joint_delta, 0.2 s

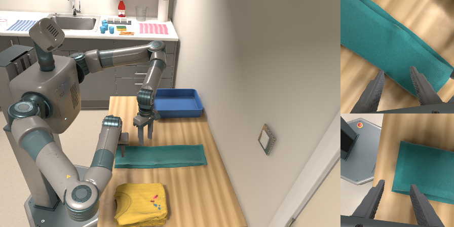R joints 78 40 -82 140 -94 82 -8, 379 -93 862, -7 25 -97, 96 28 0, 55. L joints 103 21 -106 116 94 -72 64, 502 23 886, 3 -4 -100, -49 -87 2, 55. Torso joints 630. Base. Camera 704 -914 1798, -7 79 -61, 98 16 8

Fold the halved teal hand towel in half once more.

L496525509546488513436500
